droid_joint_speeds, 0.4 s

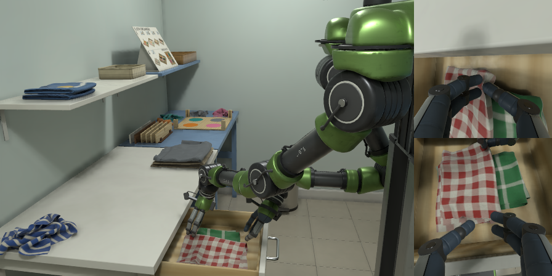R joints -4 -38 130 38 -65 73, 344 -158 780, 53 -7 -85, 0 -100 8, 24, tips 0 -21 146, 12 20 147, -12 20 147. L joints -48 41 39 -2 -61 127, 559 -191 745, 32 45 -83, -1 -88 -48, 1, tips 0 9 143, 12 -9 145, -12 -9 145. Torso joints 578. Base. Camera 234 963 1451, 21 -94 -28, -98 -21 -3

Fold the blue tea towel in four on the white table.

[0.19, -0.10, 0.11, 0.22, -0.05, -0.52, 0.81, 0.000, 0.000, 0.000, 0.000, 0.000, 0.000, 0.000, 0.000, 0.000, 0.08, -0.38, 1.05, 0.23, -0.44, -0.12, 0.77, 0.000, 0.006, 0.000, 0.000, -0.006, 0.001, 0.000, -0.007, 0.000, 0.000, 0.000, 0.000, 0.000]
